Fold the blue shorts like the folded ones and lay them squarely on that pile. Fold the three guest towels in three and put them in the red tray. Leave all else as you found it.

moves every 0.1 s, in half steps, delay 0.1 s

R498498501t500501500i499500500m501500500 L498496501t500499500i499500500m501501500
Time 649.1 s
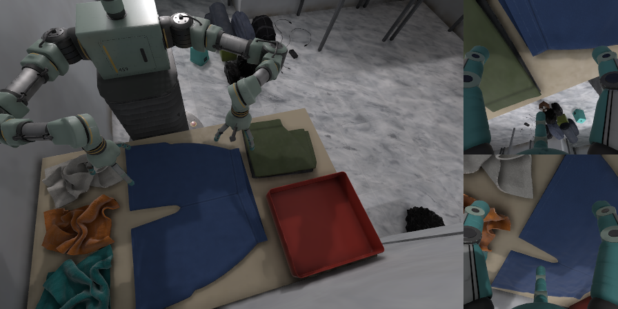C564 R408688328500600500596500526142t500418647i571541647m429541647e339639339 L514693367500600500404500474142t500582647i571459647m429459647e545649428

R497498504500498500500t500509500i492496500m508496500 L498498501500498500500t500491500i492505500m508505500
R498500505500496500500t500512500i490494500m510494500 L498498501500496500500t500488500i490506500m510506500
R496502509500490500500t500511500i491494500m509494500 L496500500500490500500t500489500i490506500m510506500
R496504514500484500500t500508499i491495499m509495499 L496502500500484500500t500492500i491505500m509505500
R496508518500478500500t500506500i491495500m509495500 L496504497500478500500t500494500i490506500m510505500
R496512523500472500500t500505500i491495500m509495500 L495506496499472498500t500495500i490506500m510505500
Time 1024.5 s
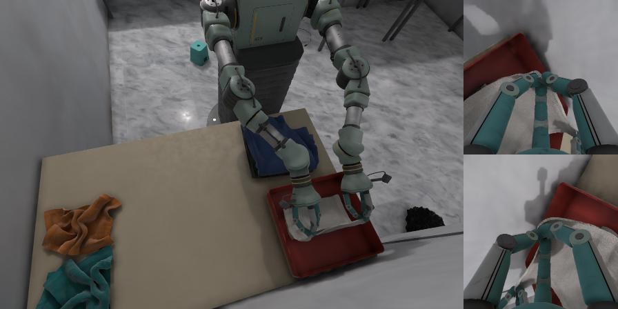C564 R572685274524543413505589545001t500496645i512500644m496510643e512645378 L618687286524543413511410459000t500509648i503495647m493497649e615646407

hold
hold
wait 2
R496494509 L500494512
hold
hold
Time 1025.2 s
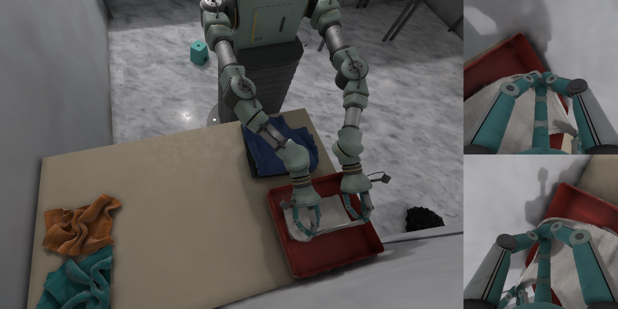C564 R573685274524543413505589545001t500496645i512500644m496510643e512645378 L618688286524542412511409460000t500509648i503495647m493497649e615646407

hold
R497496506
L498496508
hold
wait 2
R496496509 L499496510
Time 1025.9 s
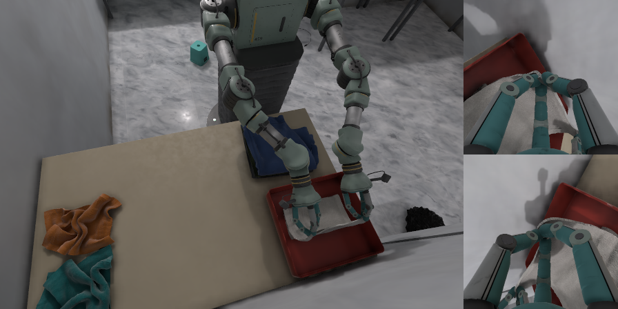C564 R572685274524543413505589545001t500496645i512500644m496510643e512644378 L618687287524542412511409460000t500509648i503495647m493497649e616646407

R495498512502500499500 L498496513503500501500
R493498517503500501500 L496496518
R492498523505502502500 L496498525505500502500
R490500528508502502500 L492502532508500502500
R491502534510500501500 L492502536511498503500
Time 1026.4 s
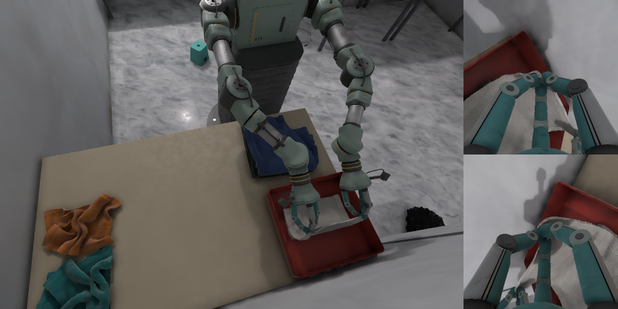C564 R571685276524545414505588547001t500496645i512500644m496510643e509643377 L618688289524544413512410457000t500509648i503495647m493497649e619645408

R490506535511500503500 L491504537513498502500
R488506536511500503500 L491506537514500504500
R490510535514500504500 L490510535514500504500
R489512534516500505500 L491512534516500505500
R490516533516500505500 L490518533516500505500
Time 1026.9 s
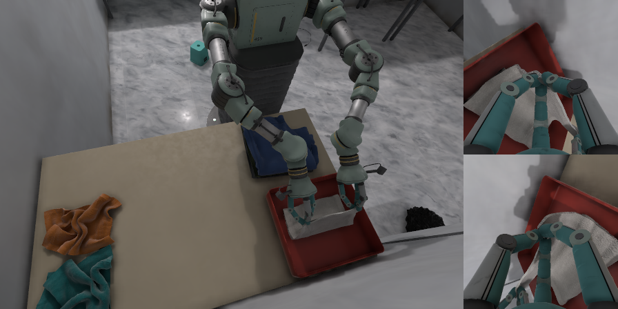C564 R570688284523553418503584555001t500496645i512500644m496510644e503640376 L615690296523553418514415449000t500509648i503495647m493497649e625640409

R489518531516500505500 L492520532516500505500
R491520530516500505500 L492522532516500505500
R491522530516500505500 L491520530516500505500
R493522529516500505500 L491520530516500505500
R493522529516500505500 L493520529516500505500
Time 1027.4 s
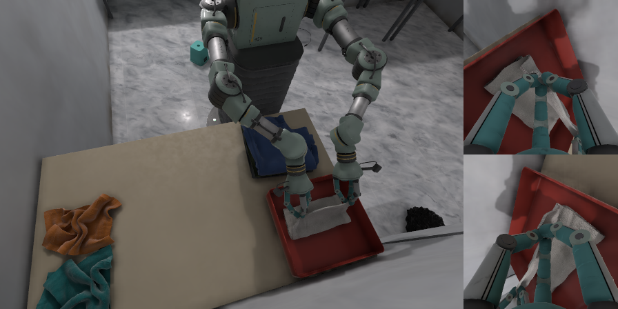C564 R568693290521563426501576565001t500496645i511500644m496510644e500638375 L614695303521564426517423439000t500509648i503495647m493497649e628639410

R492522527516500505500 L492520527515500503500
R492522527516500505500 L492520527515500503500
R491524525516500505500 L491518525516500505500
R493526524516500505500 L493518524516500505500
R493526524515500506500 L495518523515500506500
